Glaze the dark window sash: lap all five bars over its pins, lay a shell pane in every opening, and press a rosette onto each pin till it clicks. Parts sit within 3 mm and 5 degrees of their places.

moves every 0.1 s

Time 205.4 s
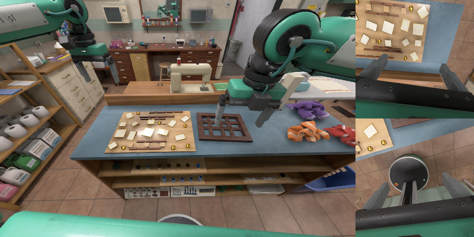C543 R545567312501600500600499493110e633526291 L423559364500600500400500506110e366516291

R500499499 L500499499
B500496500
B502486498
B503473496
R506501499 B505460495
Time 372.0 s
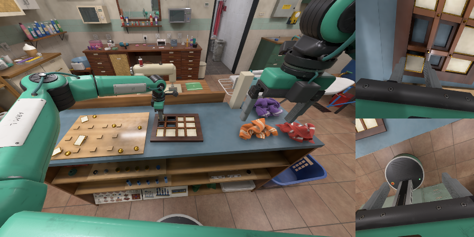C543 R560559309501600499600499493110e643529278 L474627385500600500502500400038e401550330

L500502499
L500504499
L500506499
L500506500
L500505500
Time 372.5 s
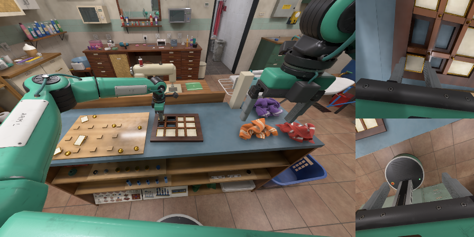C543 R560559309501600499600499493110e643529278 L474630385500600500502500400038e401552330

L499503499
hold
hold
hold
L500499499500500500510
L500499499500500500507
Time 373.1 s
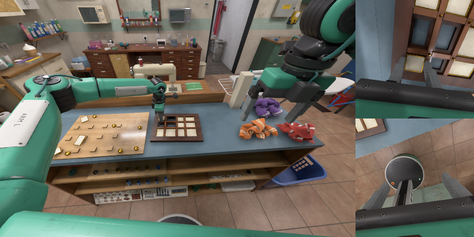C543 R560559309501600499600499493110e643529278 L474630385500600500501500400048e401552330

hold
L499499499
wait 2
L499487499
L498477499
L493478499501499500500
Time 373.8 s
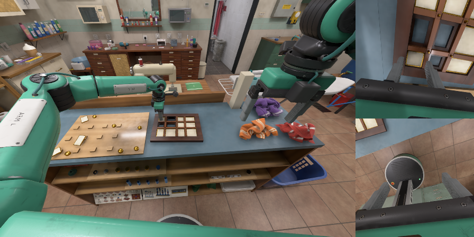C543 R560559309501600499600499493110e643529278 L474626385500600500502500400045e401550330

L485488499500498500522
L473493499500496500500e483494492
L463493500500495500500
L452493499500493500500
L445494498500492500500
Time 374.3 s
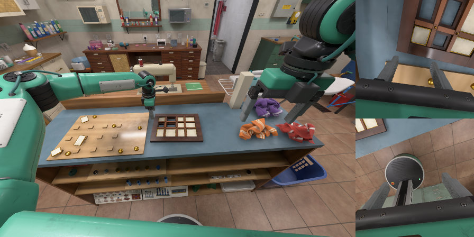C543 R560560309501600499600499493110e643529278 L459622385500600500509500400067e390548325

L442495499500492500500
L442496499500492500500
L443497499500492500500e471501479
L443497500500491500500e473500478
L443497500500491500500e476500479
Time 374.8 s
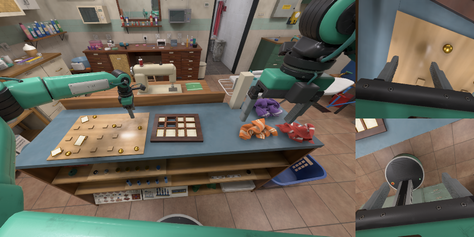C543 R560560309501600499600499493110e643529278 L429620385501600500524500403067e372548312

L443498499500492501500
L443499499500492501500
L443500499500492500500
L443501499500492500500
L443501499500491500500
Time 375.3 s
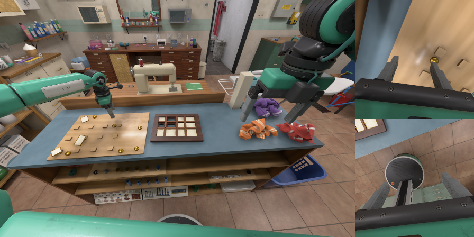C543 R560560309501600499600499493110e643529278 L399620385501600500538500408067e360550301

L443502499500491501500
L443503499500492501500e491501488
L444504499500492500500
L445503500500492500500
L451505499500492500500
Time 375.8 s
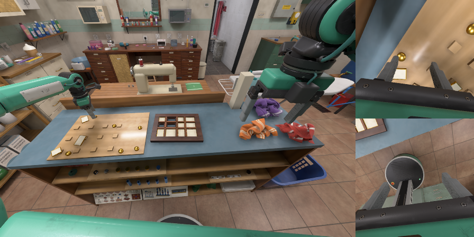C543 R560560309501600499600499493110e643529278 L369622385501600500552499415067e355552294

L459505499500492501500
L467504499500493501500
L476503499500494501500
L485503499501496500500
L491502499501498500500
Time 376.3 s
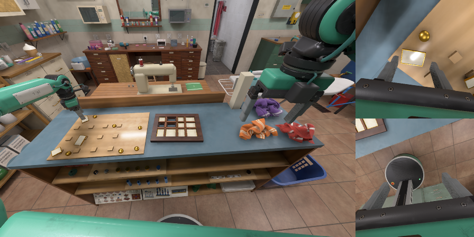C543 R560560309501600499600499493110e644529278 L353625385501600500561500421067e354555292

hold
L500499499
hold
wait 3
L502498499
L503498500
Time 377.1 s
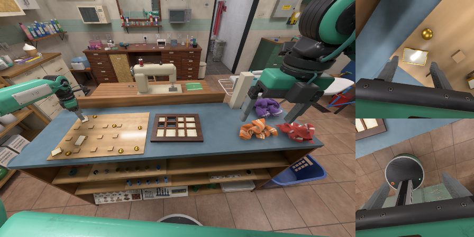C543 R560560309501600499600499493110e644529278 L352626385500600500562500421067e354555292

hold
hold
hold
L501506498
L501514499
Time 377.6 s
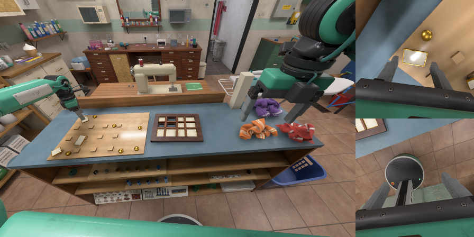C543 R560560309501600499600499493110e644529278 L352626385500600500562500421067e354555292

L500516499
L501513499
L501507499
L501502499
hold
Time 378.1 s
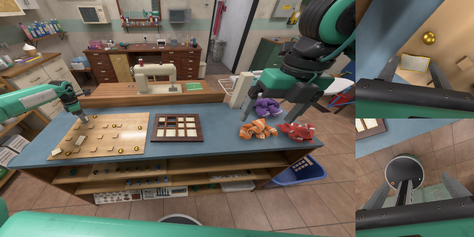C543 R560560309501600499600499493110e644529278 L352633385500600500562500421067e355557293

hold
L501499499500500500496
hold
L501499499500500500496
L500498498
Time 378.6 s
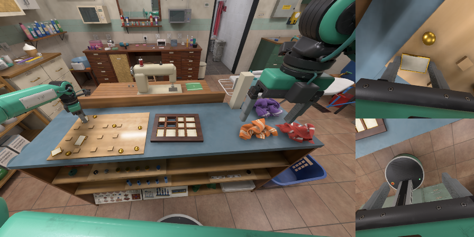C543 R560560309501600499600499493110e644529278 L352633385501600500562500421059e355558293

L500498498500500500496
hold
L501499499500500500496
hold
hold
L501498499
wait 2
L501486499
L502476499
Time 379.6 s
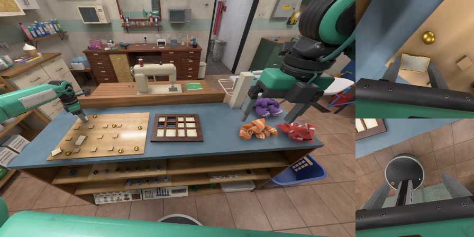C543 R560560309501600499600499493110e644529278 L352631385501600500562500421056e354557293

L507477498500498501500
L516487497500497501500e501492500
L528493497500495500500e502493502
L538493497500493500500e503494504
L548493495500492500500e503495504
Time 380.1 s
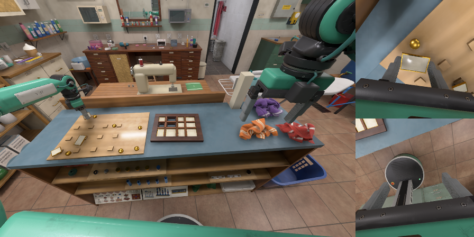C543 R560559309501600499600499493110e644529278 L363624384500600500567500426056e354553292

L556492494500491500500
L559493493500490500500
L559495493500489500500
L559496494500489499500
L559497494500489499500e515493519
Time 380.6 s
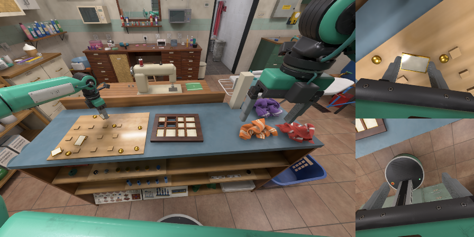C543 R560560309501600499600499493110e643529278 L392622381500600500580500439056e357551296

L559497494500489500500
L559497493500489500500
L559498493500490499500
L559499494500490499500
L559500494500489500500e527494526
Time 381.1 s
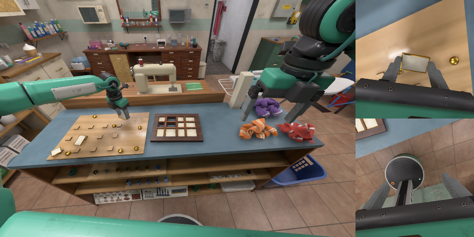C543 R560559309501600499600499493110e643529278 L423621379500600500590500456056e366548307

L559500494500489500500e530494527
L559500494500490500500e531496526
L558501493500490499500e534496526
L558502493500489499500
L558502494500489500500
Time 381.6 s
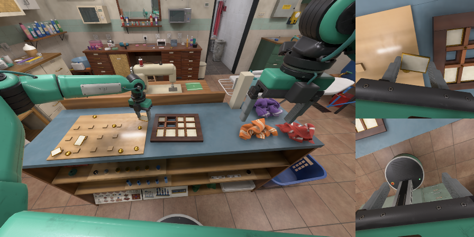C543 R560560309501600499600499493110e643529278 L453622376500600500597500474056e382545320

L558504494500489500500
L557504494500490500500
L551504494500490499500
L543504494500490499500
L533504495500491500500
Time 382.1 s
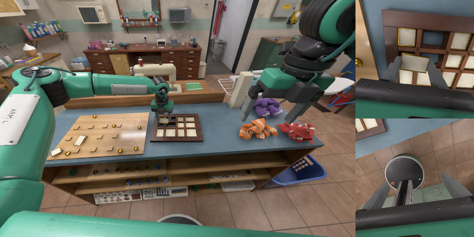C543 R560560309501600499600499493110e643529278 L481625373500600500600500493056e402546330

L525504497500493500500
L516503498501495499500
L509502499501497499500
L503501499
Le504498501
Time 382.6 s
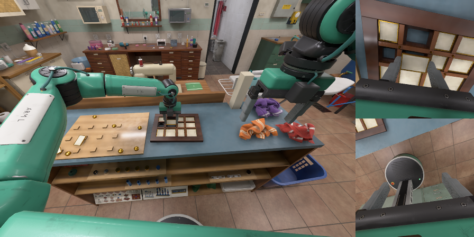C543 R560560309501600499600499493110e643529278 L489627373500600500600500501056e409547332

L499499499
hold
hold
L499499499
L498500499
L497500499
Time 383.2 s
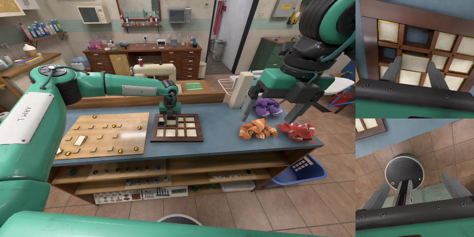C543 R560560309501600499600499493110e643529278 L489627373500600500600500501056e409546332

hold
hold
hold
L499502499
L499505499
L499506499
